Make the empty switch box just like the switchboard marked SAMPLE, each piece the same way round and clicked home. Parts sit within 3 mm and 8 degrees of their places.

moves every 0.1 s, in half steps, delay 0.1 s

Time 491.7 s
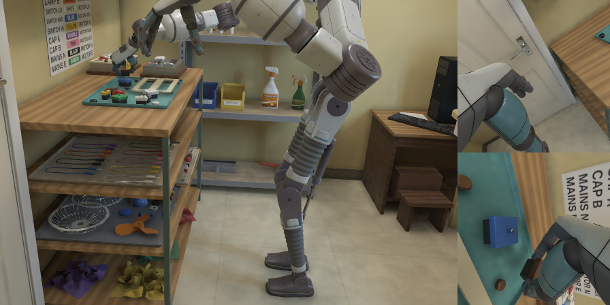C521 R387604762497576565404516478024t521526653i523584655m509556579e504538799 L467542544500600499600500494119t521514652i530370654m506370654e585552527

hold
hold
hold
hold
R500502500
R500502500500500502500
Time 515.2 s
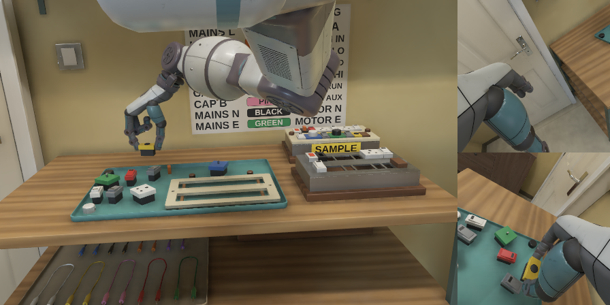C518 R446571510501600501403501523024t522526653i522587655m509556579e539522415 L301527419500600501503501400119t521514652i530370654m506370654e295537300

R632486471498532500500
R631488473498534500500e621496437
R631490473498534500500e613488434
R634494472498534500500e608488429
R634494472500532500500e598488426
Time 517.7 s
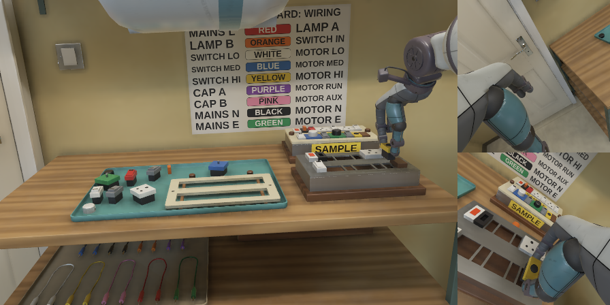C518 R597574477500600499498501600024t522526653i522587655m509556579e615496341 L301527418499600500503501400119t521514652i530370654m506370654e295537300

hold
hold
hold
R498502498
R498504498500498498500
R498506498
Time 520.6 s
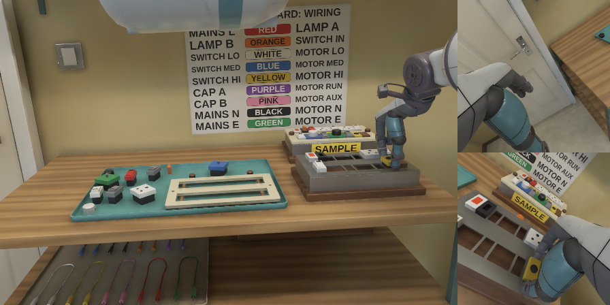C518 R597579477501600499498501600028t521524654i522589655m509556579e614498342 L301527419499600500503500400119t521514652i530370654m506370654e295537300

R501470496t500497500i499503500
R500468488t500494500i499507500m500499505
R503478466t500495500m500498508
R502492446i500504500m500498509
R504502448m499500508
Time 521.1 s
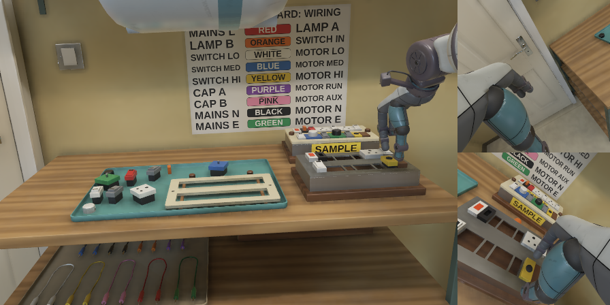C518 R597573471502600500498500600035t521519654i521596655m509553586e617491336 L301527419500600500503500400119t521514652i530370654m506370654e295537300

R501504466i500501500m499501506
R500514486
R500520498
R500526502
R500528500m500500501
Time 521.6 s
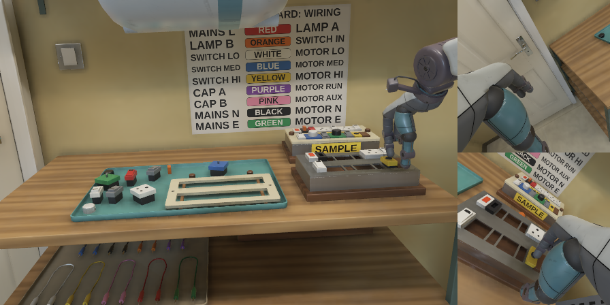C518 R597576467501600501498499600036t521519654i521596654m508554592e618488333 L301527418500600500503501400119t521514652i530370654m506370654e295537300

R500532498
R503534496
R502526500
R502522500
R502504498i500502501
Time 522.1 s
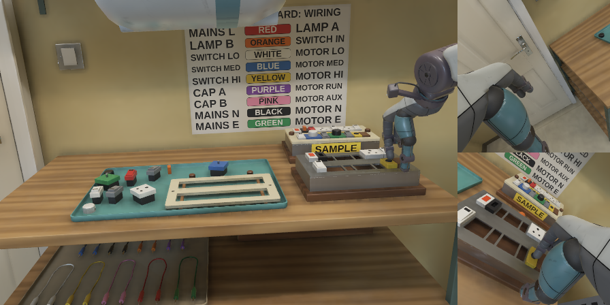C518 R597577467501600503498497600035t522519654i521595654m508554593e618489333 L301528418500600500503500400119t521514652i530370654m506370654e295537300

R500486498
R502484500
R500486502
hold
R498498500i500499500
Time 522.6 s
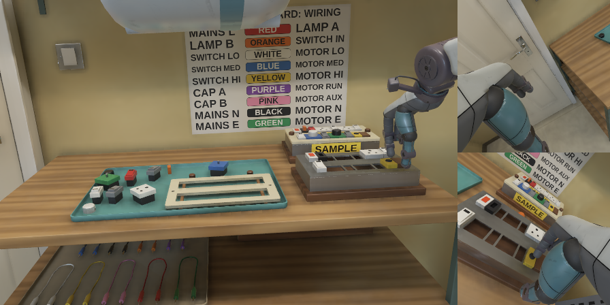C518 R597575467501600500498500600037t522519654i521598655m508554593e618488333 L301527419499600500503500400119t521514652i530370654m506370654e295537300

R498498502
R485488504
R467478507
R437476513
R410484517
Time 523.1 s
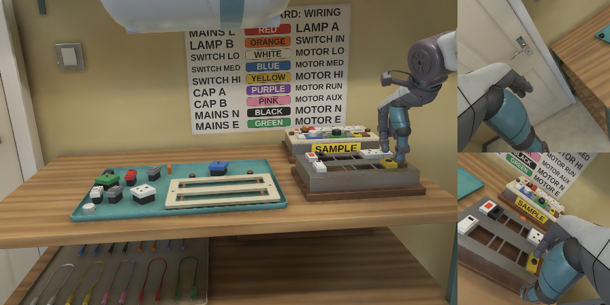C518 R588571469501600500498500600037t521519654i521597655m508554593e617489334 L301527418499600500503501400119t521514652i530370654m506370654e295537300

R388492521
R377494524
R373496525e476550553
R375498526
R373498525500502502500
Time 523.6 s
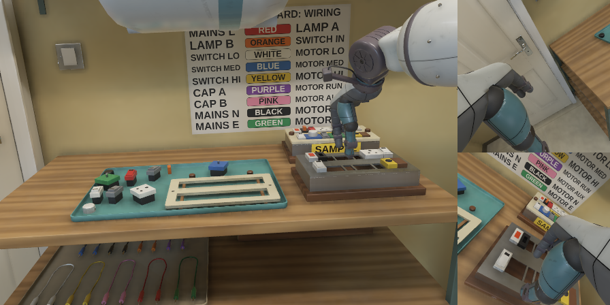C518 R561569474501600500498500600037t521519654i521597655m508554593e612501346 L301527419499600500503500400119t521514652i530370654m506370654e294537300

R371500523
R373498523
R373498525
R373500525e442554576
R371502523e438550578
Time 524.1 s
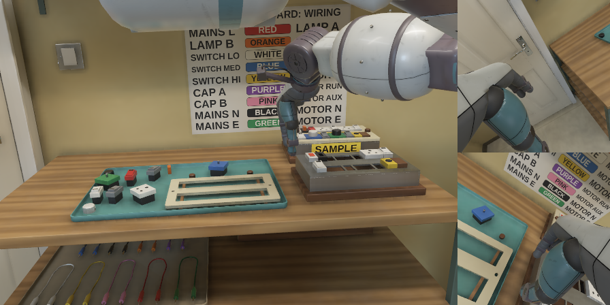C518 R528569481500600499499501600037t521519654i521597655m508554593e600517364 L301527418499600500503500400119t521514652i530370654m506370654e294537300

R373500525e432548577
R373500523e424546575
R375500526e418542575
R373502523e414538572
R373504523500502500500e410536571
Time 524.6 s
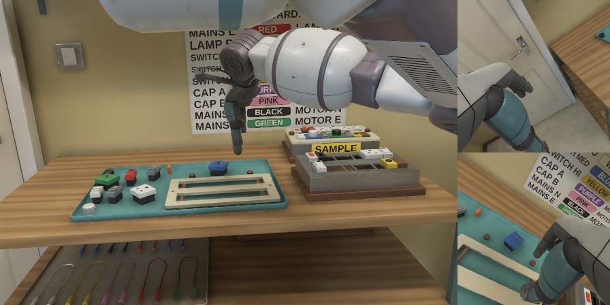C518 R496569487500600499499501600037t521519654i521597655m508554593e580528383 L301527418499600500503500400119t521514652i530370654m506370654e294537300

R373502523e407532569
R373506523e403528564
R373504525e400522562
R373506523e396518557
R373508523502500500500e395516553
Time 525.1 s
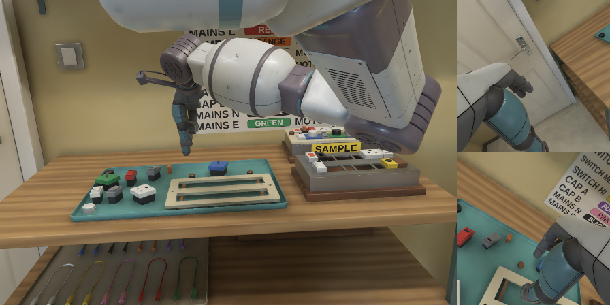C518 R460571494500600499500501600037t521519654i521597655m508554593e555534400 L301527419499600500503500400119t521514652i530370654m506370654e294537300

R373510523e392514548
R375514524e392510542
R388518521e400508533
R406524518502502500500e416508524
R433534512e438510511
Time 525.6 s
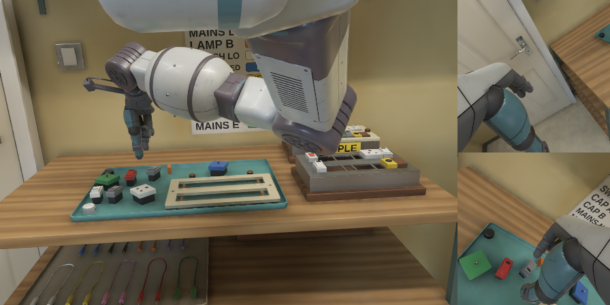C518 R432575500500600499501501600037t521519654i521597655m508554593e529537410 L301527419499600500503500400119t521514652i530370654m506370654e294537300

R456542508
R481536503
R496530499
R502516500
hold
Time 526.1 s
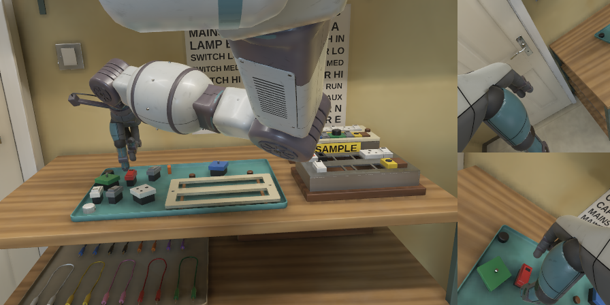C518 R428582501500600499501501600037t521519654i521597655m508554593e523539410 L301527419499600500503500400119t521514652i530370654m506370654e295537300

R500502500
hold
hold
hold
R500514498500498500500
R500526498
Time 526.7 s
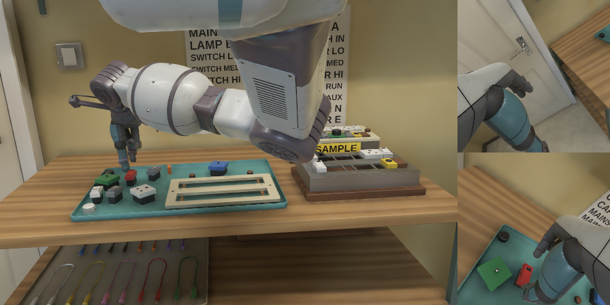C518 R428583501500600500501500600037t521519654i521597655m508554593e523540409 L301527419499600500503500400119t521514652i530370654m506370654e295537300

R502538498
R500536502
R500530500
R500518500
R500508500502500500500
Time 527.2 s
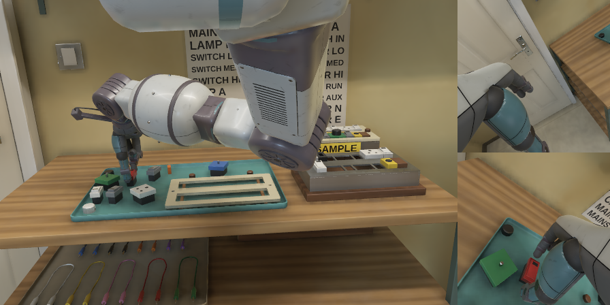C518 R428591500500600499500501600037t521519654i521597655m508554593e523543407 L301527419499600500503500400119t521514652i530370654m506370654e295537300

hold
hold
hold
Rt500502500i500497500
Rt500505500i501494500
Rt500509500i501494500
